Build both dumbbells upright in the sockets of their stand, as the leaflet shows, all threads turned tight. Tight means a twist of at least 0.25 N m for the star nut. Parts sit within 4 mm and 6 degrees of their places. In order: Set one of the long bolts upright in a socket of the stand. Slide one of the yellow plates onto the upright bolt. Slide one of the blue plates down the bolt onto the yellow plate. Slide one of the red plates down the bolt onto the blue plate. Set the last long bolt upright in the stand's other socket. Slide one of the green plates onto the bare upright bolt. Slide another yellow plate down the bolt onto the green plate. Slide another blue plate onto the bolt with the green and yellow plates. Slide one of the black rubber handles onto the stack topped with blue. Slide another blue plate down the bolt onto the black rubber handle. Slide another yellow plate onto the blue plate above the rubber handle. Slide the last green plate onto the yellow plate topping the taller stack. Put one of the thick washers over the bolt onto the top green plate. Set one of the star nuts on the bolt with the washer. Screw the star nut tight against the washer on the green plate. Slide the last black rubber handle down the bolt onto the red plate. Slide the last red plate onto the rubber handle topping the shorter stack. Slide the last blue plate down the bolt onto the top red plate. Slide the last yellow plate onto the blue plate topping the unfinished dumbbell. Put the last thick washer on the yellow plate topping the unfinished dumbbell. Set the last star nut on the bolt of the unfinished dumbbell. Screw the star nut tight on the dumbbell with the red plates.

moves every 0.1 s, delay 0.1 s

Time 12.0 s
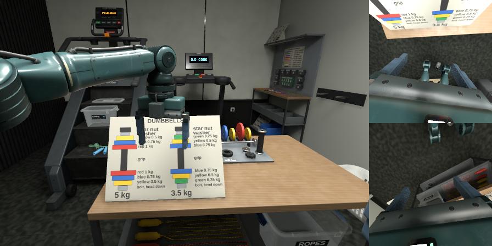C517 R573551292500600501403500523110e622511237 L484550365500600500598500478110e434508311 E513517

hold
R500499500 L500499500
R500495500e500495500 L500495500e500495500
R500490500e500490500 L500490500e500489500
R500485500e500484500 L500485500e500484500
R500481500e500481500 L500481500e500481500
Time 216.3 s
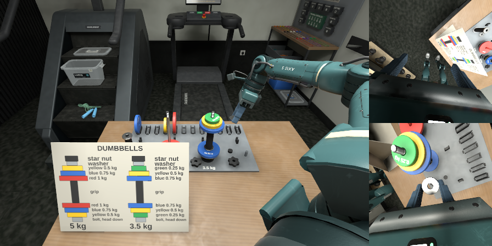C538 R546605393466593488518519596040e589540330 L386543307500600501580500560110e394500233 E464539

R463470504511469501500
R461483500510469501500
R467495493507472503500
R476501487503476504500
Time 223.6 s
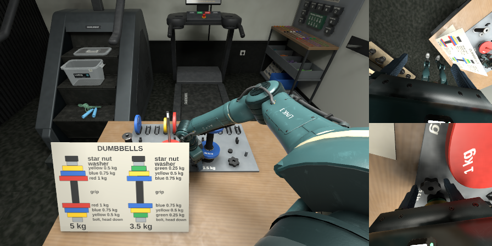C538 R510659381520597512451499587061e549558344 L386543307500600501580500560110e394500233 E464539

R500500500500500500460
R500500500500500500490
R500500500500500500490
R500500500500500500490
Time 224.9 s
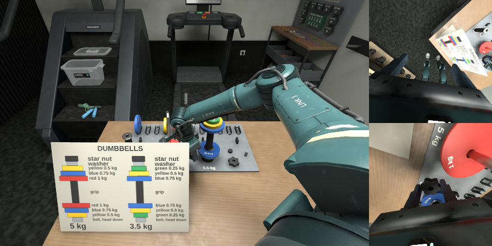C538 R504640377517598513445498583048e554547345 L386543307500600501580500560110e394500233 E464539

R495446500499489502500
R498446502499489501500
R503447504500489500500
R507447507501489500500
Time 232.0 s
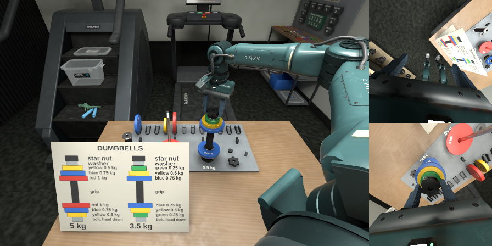C538 R525598390499600500420499559048e578533337 L386542307500600501580500560110e394500233 E464539

R501500500500562499500
R501500500500562499500e499496500
R501500500500562499500
R501500499500562499500
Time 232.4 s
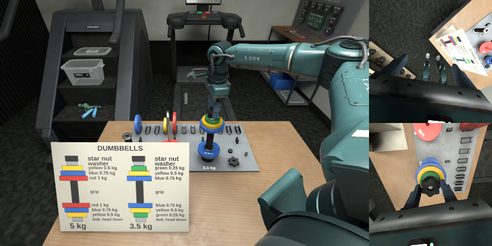C538 R525598390499600500496500600048e578533337 L386542307500600501580500560110e394500233 E464539

R501500499500563499500
R501500499500563500500
R500500500500562500500e499496500
R500500500500562500500
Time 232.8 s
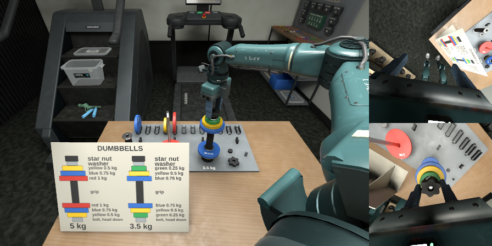C538 R525598390499600500576500566048e578533337 L386543307500600501580500560110e394500233 E464539

R500500500500562499500
R500500499500562499500
R500500499500562499500
R500500499500562499500
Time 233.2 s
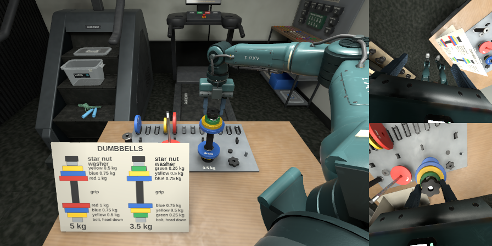C538 R525598390499600500598501483048e578533337 L386543307500600501580500560110e394500233 E464539

R500500500500562499500e498495500
R500500500500562499500
R500500499500563499500
R501500499500562499500
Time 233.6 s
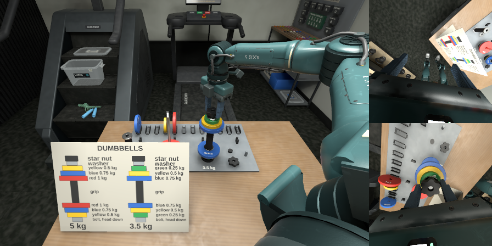C538 R525598390499600500548501412048e578531337 L386543307500600501580500560110e394500233 E464539

R501500500500560499500
R500500500499552499500
R499500499499540499500e497496501
R499500499500525500500
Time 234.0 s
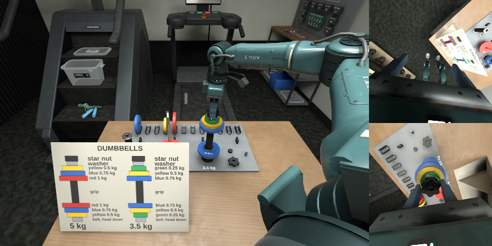C538 R525598390499600500471500404048e578532337 L386542307500600501580500560110e394500233 E464539

R500500499500512500500
R500500500
R500500500499500500500
hold
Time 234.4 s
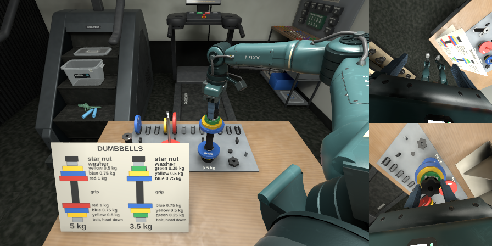C538 R525599390499600501456500410048e578531337 L386543307500600501580500560110e394500233 E464539

hold
R500500500499500500512
hold
hold
hold
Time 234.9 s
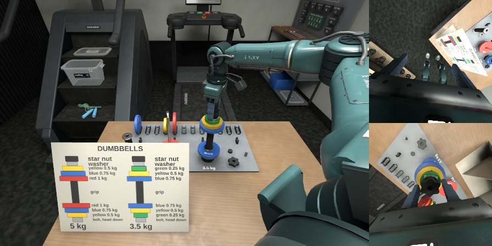C538 R525599390499600500456500410059e577531337 L386543307500600501580500560110e394500233 E464539

R500500500500492500500
R500500500500479500500
R500500500500464500500
R500500500500450500500
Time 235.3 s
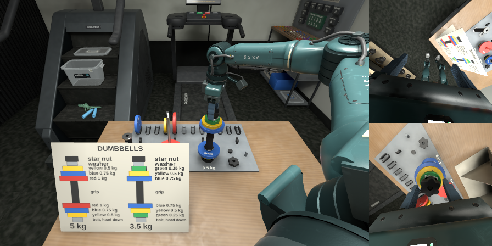C538 R525599390500600500468500405060e577531337 L386543307500600501580500560110e394500233 E464539

R500500500500442501500
R500500500500439500500e500499500
R500500500500438500500
R499499500500437500500
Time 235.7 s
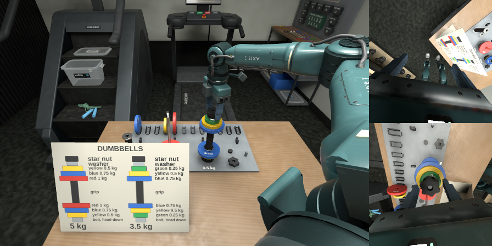C538 R525599390500600500544500410060e578532337 L386543307500600501580500560110e394500233 E464539

R500501499499438500500
R500500500499438500500
R500500500500438500500e500500500
R500500500500438501500
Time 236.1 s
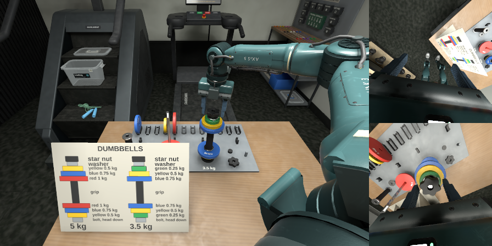C538 R525599390500600500598500479060e578533337 L386543307500600501580500560110e394500233 E464539

R500500500500438501500
R501500500500438500500
R500500500500438500500e500500500
R499500500499438500500
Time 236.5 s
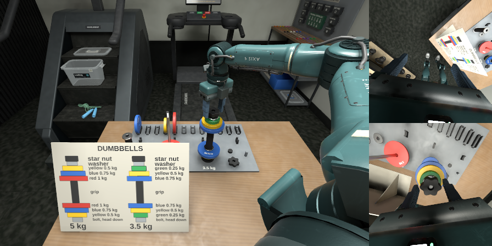C538 R525598390499600500578500563060e578533337 L386543307500600501580500560110e394500233 E464539

R499500500499438500500
R500500500500437500500
R501500500500438501500e501498499
R500500500500438501500
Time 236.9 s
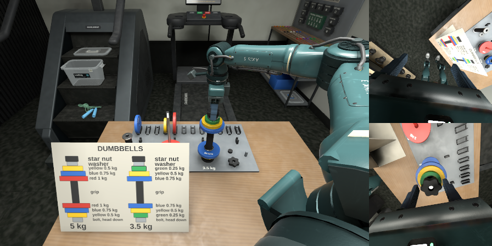C538 R525599390500600500500500600060e578534337 L386543307500600501580500560110e394500233 E464539

R500499500500438500500
R500500500500438500500
R500501500499441500500
R500500500499445500500
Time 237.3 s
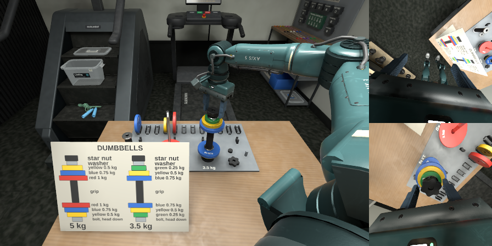C538 R525598390499600500422499563060e578533337 L386542307500600501580500560110e394500233 E464539

R500500500500454500500e500499500
R500500500500466500500
R500500500500479500500
R500500500500491500500
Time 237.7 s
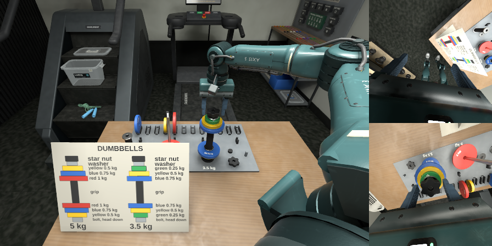C538 R525598390499600500400499501060e578534337 L386543307500600501580500560110e394500233 E464539

hold
hold
R500500500500500500460
R500500500500500500460
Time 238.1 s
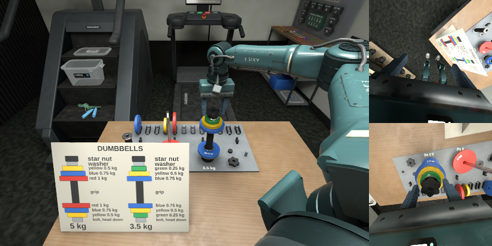C538 R525598390499600500400499493060e578534337 L386543307500600501580500560110e394500233 E464539

R500500500500500500460
R500500500500500500490
R500500500500507500490
R500500500500520500490
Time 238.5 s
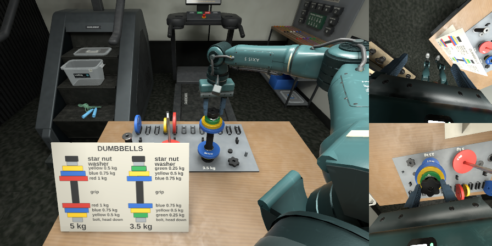C538 R525598390499600500400499493048e578534337 L386543307500600501580500560110e394500233 E464539

R500500500500536500500
R500500500500551500500
R500500500500559500500e499496500
R500500500500562499500
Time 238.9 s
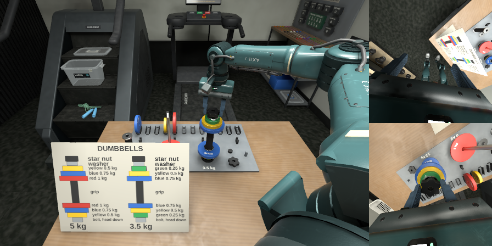C538 R525598390499600500408499539048e578535337 L386543307500600501580500560110e394500233 E464539

R500500500500562499500
R501500500500562499500
R501500500500562499500
R501500500500562499500e499496500
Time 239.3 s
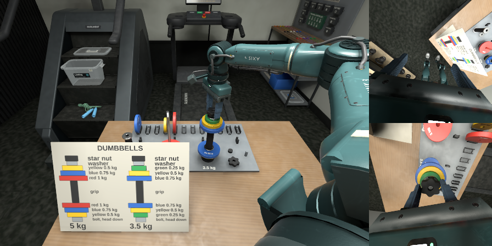C538 R525598390499600500472500596048e578533337 L386542307500600501580500560110e394500233 E464539

R501500499500562499500
R501500499500562499500
R501500499500563499500
R500500499500563499500
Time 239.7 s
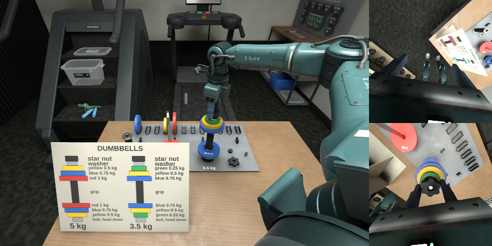C538 R525598390499600500557500582048e578533337 L386543307500600501580500560110e394500233 E464539

R500500499500562499500e498498501
R500500499500562499500
R501500499500562499500
R501500499500562500500e498496501
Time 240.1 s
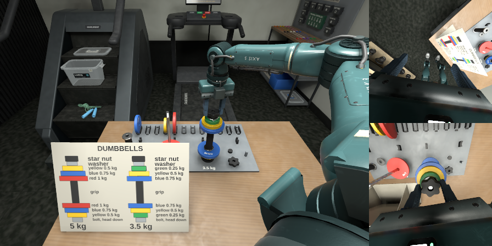C538 R525599390499600501600501506048e578533337 L386543307500600501580500560110e394500233 E464539

R500500499499562500500
R500500499499562499500
R500500499499562499500
R500500499500562499500
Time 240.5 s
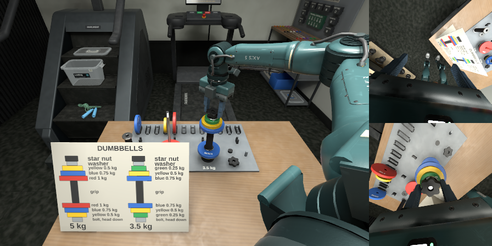C538 R525598390499600501568501426048e578532337 L386543307500600501580500560110e394500233 E464539

R500500499500560499500
R500500500499555499500e498496500
R500500500499546500500
R500500499499534500500
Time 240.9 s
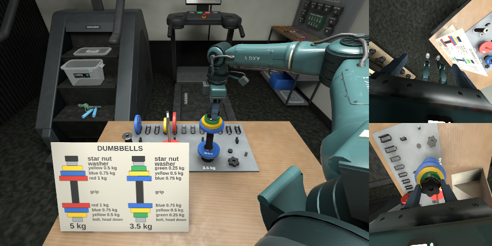C538 R525599390499600501489501401048e578532337 L386543307500600501580500560110e394500233 E464539

R500500499500521500500
R500500500499510500500
hold
hold
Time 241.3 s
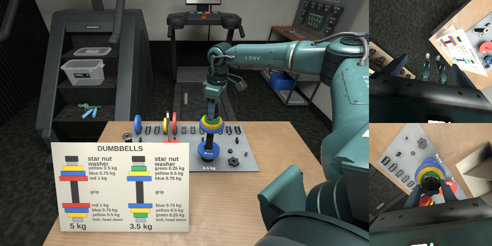C538 R525599390499600501456500410048e578531337 L386543307500600501580500560110e394500233 E464539

hold
R500500499500500500512
hold
hold
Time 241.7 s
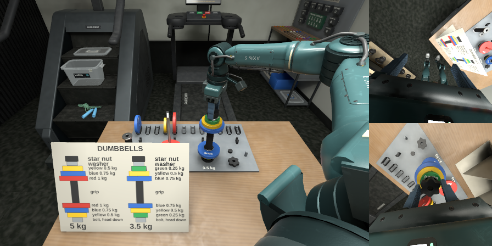C538 R525599390499600501456500410055e578531337 L386543307500600501580500560110e394500233 E464539

hold
R500500500499492500500
R500500500499479500500
R500500500500464500500
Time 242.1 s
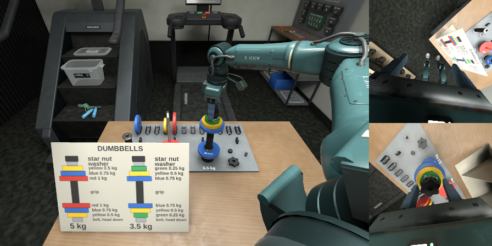C538 R525599389499600500463500407060e578531337 L386543307500600501580500560110e394500233 E464539

R500500501500450500500
R500500500500442500500e500500500
R499500500500439500500
R499500500500438500500
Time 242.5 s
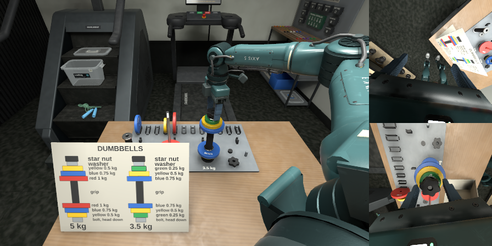C538 R525599390499600500534500406060e578532337 L386543307500600501580500560110e394500233 E464539

R500500500500437500500
R501500500500438500500e500499500
R501500500499438500500
R499500500499438500500
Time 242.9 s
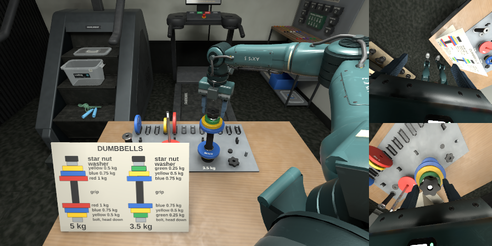C538 R525599390500600500595500468060e578532337 L386543307500600500580500560110e394500233 E464539

R499500500500438501500
R500500500500438501500
R501500500500438500500e500499500
R500500500500438500500
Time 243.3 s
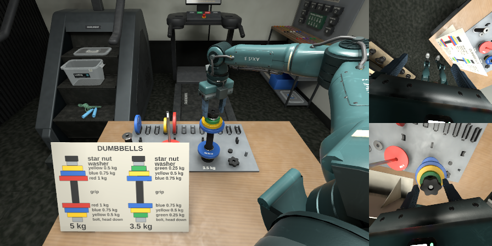C538 R525599390499600500585501553060e578533337 L386543307500600501580500560110e394500233 E464539

R499499500500438500500
R500500500499438500500
R501501500499438500500
R500500500500438501500e500498500
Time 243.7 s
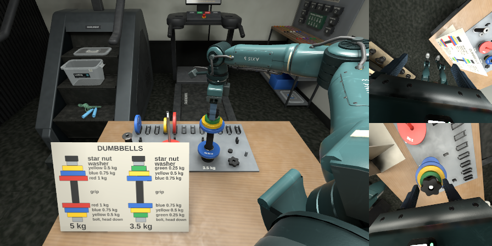C538 R525598390500600500511500599060e578533337 L386542307500600501580500560110e394500233 E464539

R500500500500438500500
R500499500500437500500
R500501500499438500500
R500501500499441500500
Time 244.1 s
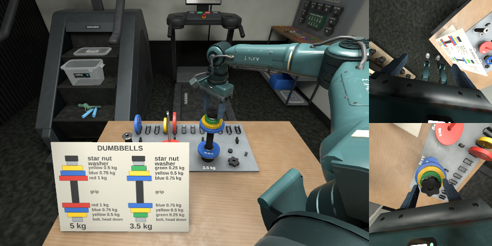C538 R525598390500600500429500571060e578533337 L386542307500600501580500560110e394500233 E464539

R500500500500445500500
R500500500500454500500
R500500500500466500500e500498500
R500500500500479500500
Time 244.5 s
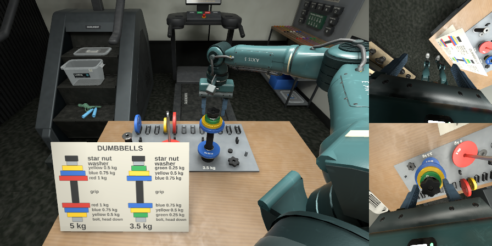C538 R525598390500600500400500506060e578535337 L386542307500600501580500560110e394500233 E464539

hold
R500500500500498500500
hold
hold
R500500500500500500460
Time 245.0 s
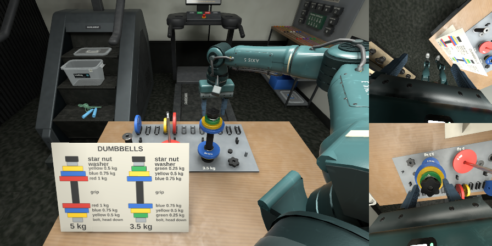C538 R525599390500600500400500493060e578535337 L386543307500600501580500560110e394500233 E464539

R500500500500500500460
R500500500500500500460
R500500500500500500490
R500500500500508500490
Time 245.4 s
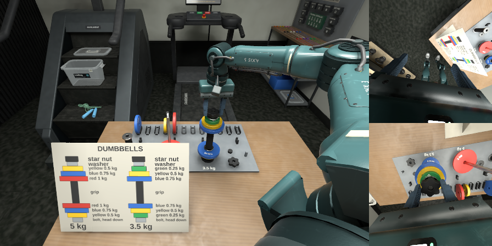C538 R525599390500600500400500493048e578535337 L386543307500600501580500560110e394500233 E464539

R500500500500521500490
R500500500500536500500
R500500500500550500500
R500500500500559500500e499497500
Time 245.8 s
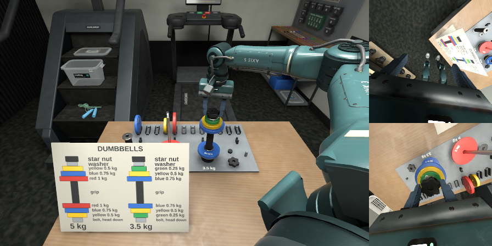C538 R525599390500600500404500530048e578535337 L386543307500600501580500560110e394500233 E464539

R500500500500562500500
R500500500500562500500
R500500500500562500500
R501500500500562499500
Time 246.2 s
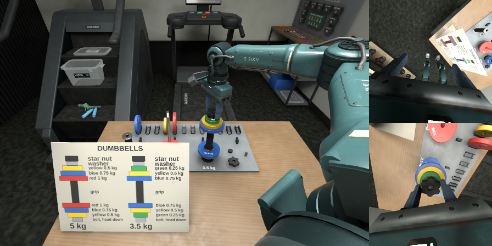C538 R525599390499600500462500593048e578534337 L386543307500600501580500560110e394500233 E464539

R501500500500562499500e499496500
R501500499500562499500
R500500499500562499500
R500500499500562499500
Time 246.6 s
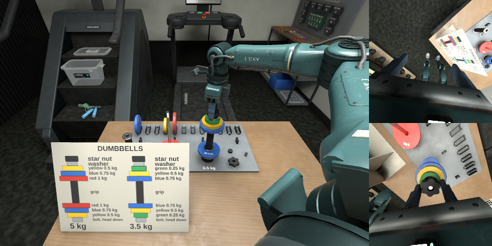C538 R525599390499600500548501588048e578533337 L386543307500600501580500560110e394500233 E464539

R501500499500562499500
R501500499500562499500e499496500
R501500499500563499500
R500500500500563499500
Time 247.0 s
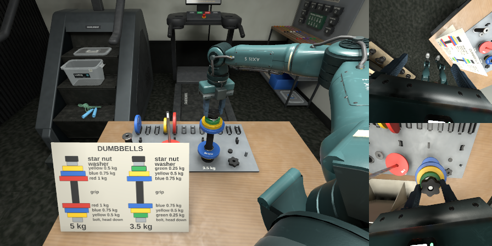C538 R525599390499600500598501518048e578533337 L386543307500600501580500560110e394500233 E464539

R500500500500562499500
R500500499500562499500
R500500499500562499500e499497500
R500500499500562499500
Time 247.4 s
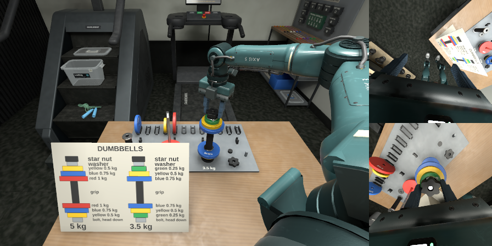C538 R525599390499600501575501434048e578533337 L386543307500600501580500560110e394500233 E464539

R500500500499562499500
R500500499499560499500
R500500499499555499500e497496501
R500500499499545499500
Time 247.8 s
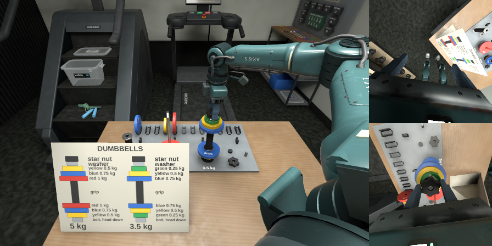C538 R525599390499600501498501400048e578532337 L386543307500600501580500560110e394500233 E464539

R500500499499534500500
R500500499499521500500
R500500499499509500500
hold
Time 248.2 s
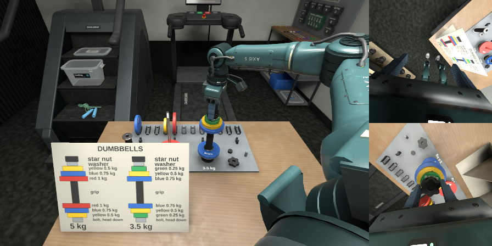C538 R525599390499600501457501410048e578532337 L386543307500600501580500560110e394500233 E464539

hold
R500500500499500500512
hold
hold
hold
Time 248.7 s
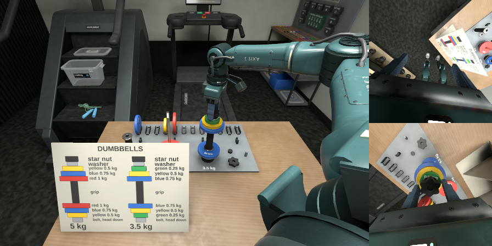C538 R525599390499600501456500410059e578532337 L386543307500600501580500560110e394500233 E464539

R500500500500498500500
R500500500500487500500
R500500500500472500500
R500500500500456500500
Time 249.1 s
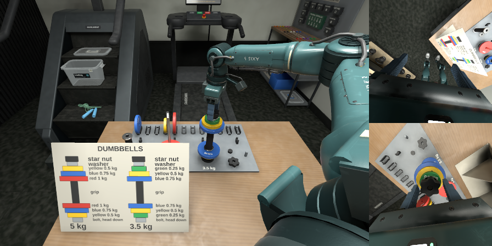C538 R525599390499600500463500407060e578532337 L386543307500600501580500560110e394500233 E464539

R500500500499445500500e499499500
R500500500499439500500
R500499500500438500500
R501500500500438500500
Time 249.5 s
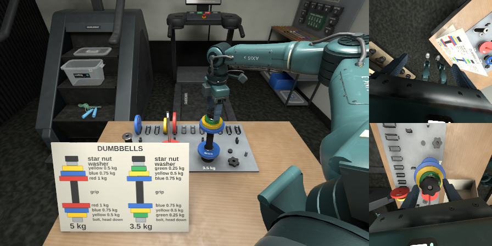C538 R525599390499600500535500406060e577532337 L386543307500600501580500560110e394500233 E464539

R500501500500438500500
R500500500500438501500e500498500
R500500500500438500500
R499499500500438500500
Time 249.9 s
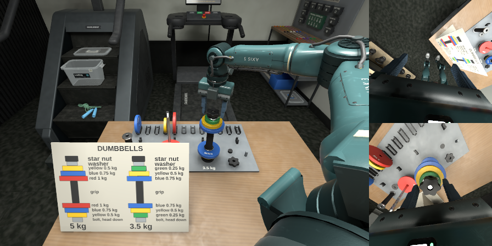C538 R525599389500600500595500468060e578532337 L386543307500600501580500560110e394500233 E464539

R500501500499438500500
R500500500499438501500
R500500500500438500500
R500500500500438500500e500500500
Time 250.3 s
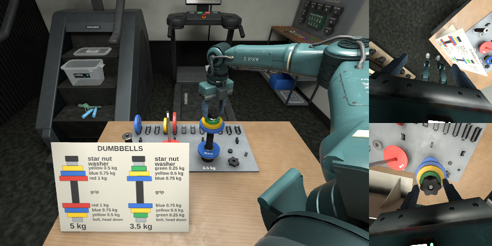C538 R525599390499600500584501554060e578533337 L386543307500600501580500560110e394500233 E464539

R500500500500438500500
R500500500499438501500
R500500500499438500500
R500500500500438500500e500500500
